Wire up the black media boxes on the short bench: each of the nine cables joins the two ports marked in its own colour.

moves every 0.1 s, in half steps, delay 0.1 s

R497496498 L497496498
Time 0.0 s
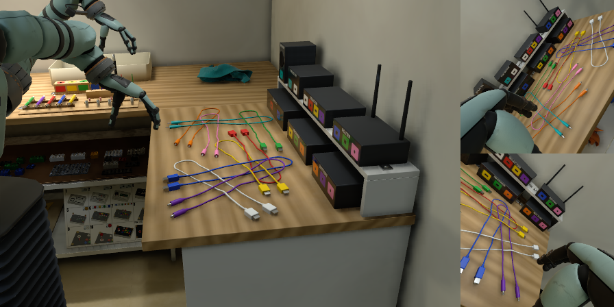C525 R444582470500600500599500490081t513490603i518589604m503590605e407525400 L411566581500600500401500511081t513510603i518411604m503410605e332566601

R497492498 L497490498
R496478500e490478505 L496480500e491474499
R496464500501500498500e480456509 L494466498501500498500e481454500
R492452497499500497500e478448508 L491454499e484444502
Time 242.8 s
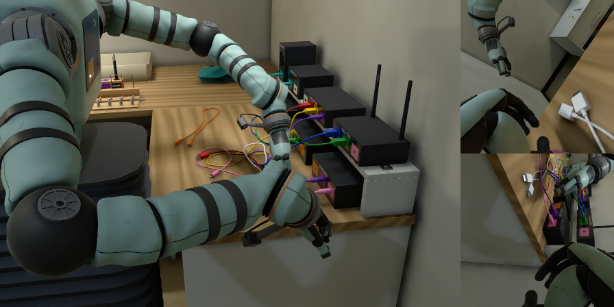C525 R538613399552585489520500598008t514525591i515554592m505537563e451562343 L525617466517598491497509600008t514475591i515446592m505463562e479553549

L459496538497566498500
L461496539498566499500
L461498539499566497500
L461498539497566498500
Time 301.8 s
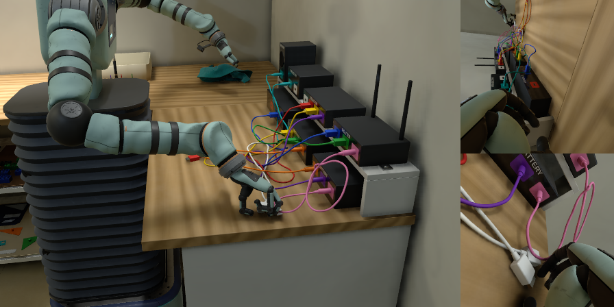C525 R513632451504597477594489469018t512518590i514561592m505537563e419574450 L504602672560579514478500598008t514475590i515446592m506463562e410536704

R509504527
R505502515t503499501
Rt504498501
hold
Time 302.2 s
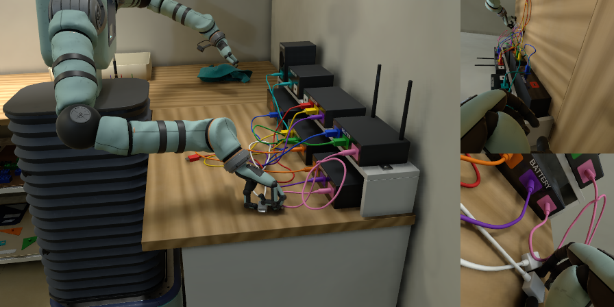C525 R515632457504597476595489469017t512519589i514561592m505537563e421577452 L504602672560579514478500598008t514475590i515446592m506463562e410536704

R497502501t504498502
Rt504498502
hold
Rt504497502
R497504501501500498500
R499504502501496498500t502503501i500495500
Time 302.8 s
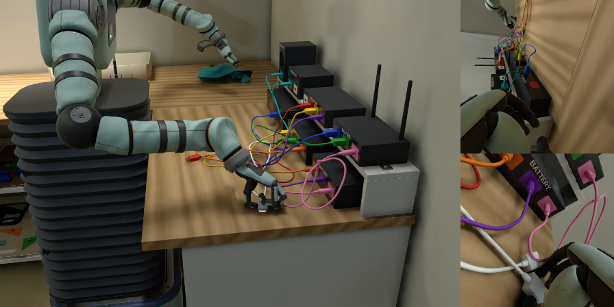C525 R515632457504597476595489469017t513519590i514561592m505537563e421577452 L504602672560579514478500598008t514475590i515446592m506463562e410536704

R497504505500486500500t502504501i501495500
R497504505500480500500t502504501i501495500e498480484
Ri501495500
R497502501i500495500
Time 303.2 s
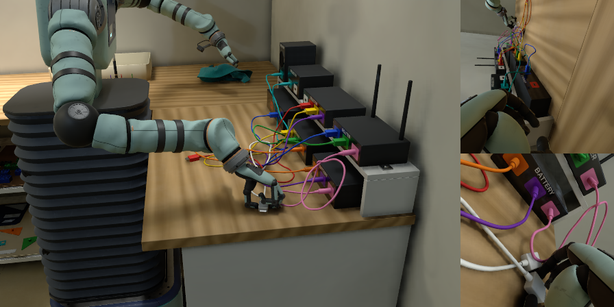C525 R515632458506597477597489478013t513521590i514557592m505537563e421574450 L504602672560579514478500598008t514475590i515446592m506463562e410536704

R497498501t501502500i500495500
R498492499t501500500i500497499
R498482499t502512495i503487493m500500498
R497472501t503522489i505480486m500500497
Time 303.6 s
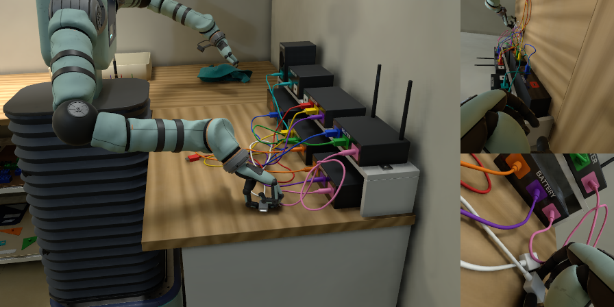C525 R515631458506597478597489479010t514522591i515553592m505537563e421573449 L504602672560579514478500598008t514475590i515446592m506463562e410536704

R497466501t502520491i503482489
R497468501t501516493i502485492m500500497
R498482499t501513494i502487493
Rm500500497
